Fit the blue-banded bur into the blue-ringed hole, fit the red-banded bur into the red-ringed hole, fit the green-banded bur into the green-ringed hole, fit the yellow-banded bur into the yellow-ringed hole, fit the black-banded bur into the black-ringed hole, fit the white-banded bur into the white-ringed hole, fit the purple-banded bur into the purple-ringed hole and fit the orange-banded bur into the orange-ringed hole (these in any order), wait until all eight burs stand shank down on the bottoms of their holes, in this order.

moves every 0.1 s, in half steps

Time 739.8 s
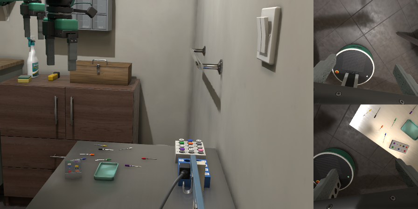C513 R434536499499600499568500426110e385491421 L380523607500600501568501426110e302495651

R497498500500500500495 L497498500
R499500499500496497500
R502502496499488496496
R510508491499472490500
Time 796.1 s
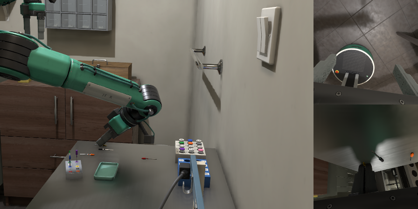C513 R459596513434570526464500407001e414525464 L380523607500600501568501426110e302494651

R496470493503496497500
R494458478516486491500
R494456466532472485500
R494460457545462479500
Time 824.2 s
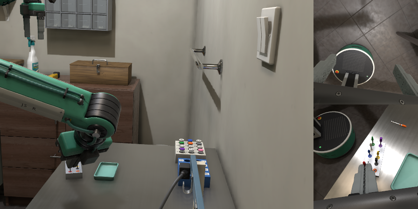C513 R450589455458572555580500560001e386517416 L380523607500600501568501426110e302495651

R497496500
R497494500
hold
R497494500
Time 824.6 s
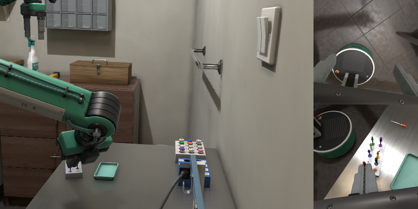C513 R450588455459573555580500560001e385517415 L380523607500600501568501426110e302495651

R497496500
hold
R497500500
R497502500
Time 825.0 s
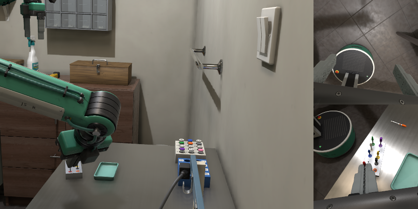C513 R450588455459573555580500560001e385517415 L380523607500600501568501426110e302495651

hold
R497502500
hold
R499504501
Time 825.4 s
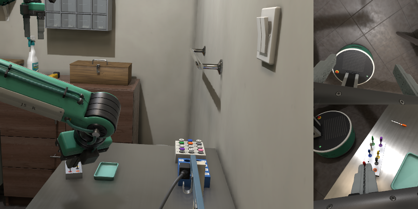C513 R450588455459573555580500560001e385517416 L380523607500600501568501426110e302495651

hold
hold
R497500500
R497496500
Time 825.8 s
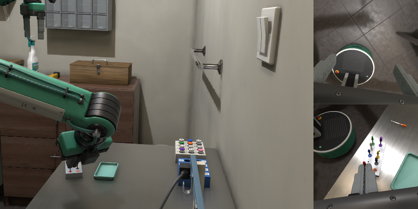C513 R450588455458573555580500560001e386517416 L380523607500600501568501426110e302495651

R497494500
hold
hold
R497496500
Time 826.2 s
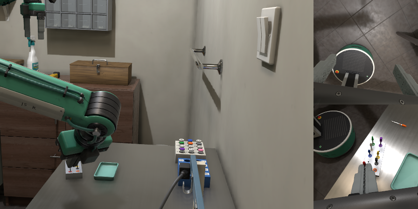C513 R450588455459573555580500560001e385517415 L380523607500600501568501426110e302495651

R497498500
R497500500
R497502500
hold
R499502501
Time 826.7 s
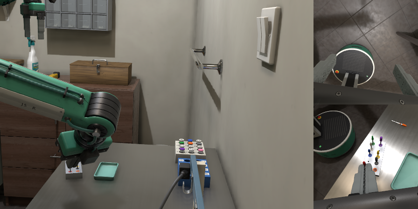C513 R450588455459573555580500560001e385517415 L380523607500600501568501426110e302495651

hold
R497504500
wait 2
R497500500
R497496500
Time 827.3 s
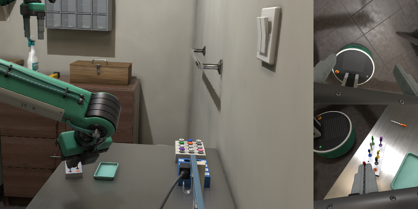C513 R450588455458573555580500560001e386517416 L380523607500600501568501426110e302495651

R497494503
hold
hold
hold
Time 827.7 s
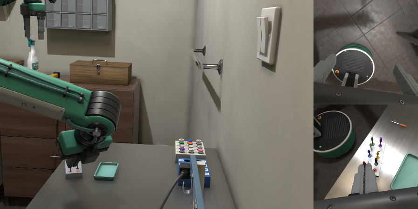C513 R450588455459573555580500560001e385517415 L380523607500600501568501426110e302495651

R496498501
R496500501
R497502500
hold
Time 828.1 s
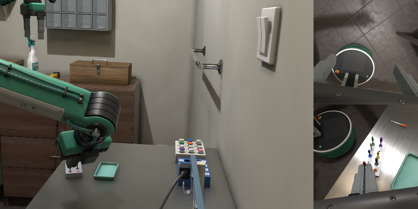C513 R450589455459573555580500560001e385517415 L380523607500600501568501426110e302495651

R497502500
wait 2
R497500500
R497496500
R499494499
R500494497
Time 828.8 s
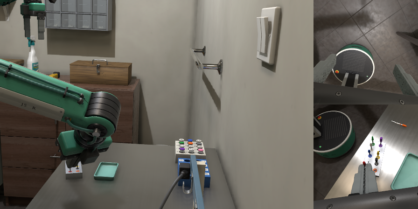C513 R450588455459573555580500560001e385517415 L380523607500600501568501426110e302495651

hold
hold
R497498500
R497500500
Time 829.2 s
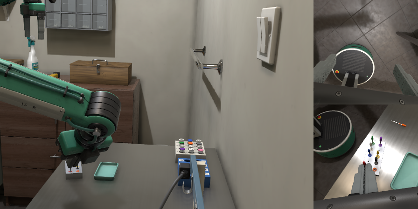C513 R450588454459573555580500560001e385517415 L380523607500600501568501426110e302495651

hold
R497500500
R497502500
hold
R497504500
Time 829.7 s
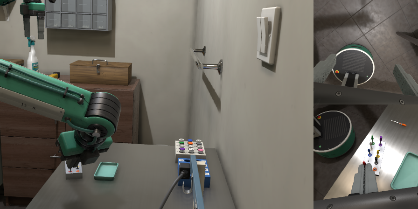C513 R450588454459573555580500560001e385517416 L380523607500600501568501426110e302495651

hold
hold
R497498500
R497492500
R499488499
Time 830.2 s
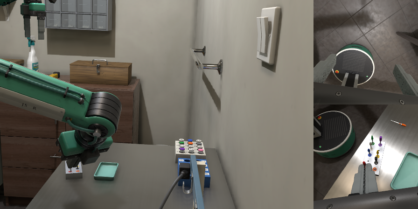C513 R450588454459573555580500560001e385517416 L380524607500600501568501426110e302495651

R499488499
R499492499
R500494497
hold
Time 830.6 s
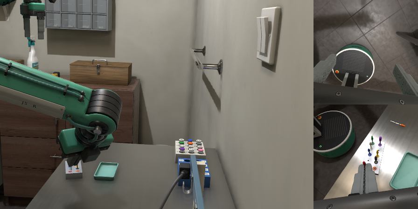C513 R451587454459573555580500560001e385517416 L380523607500600501568501426110e302495651

hold
hold
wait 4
R493500504505500503500
R491502508508500506500
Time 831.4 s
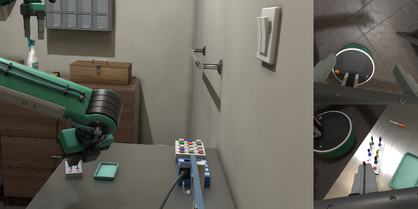C513 R450587454458572556580500560001e386517416 L380523607500600501568501426110e302495651

R493502507
R494502502501500501500
R496502501
hold
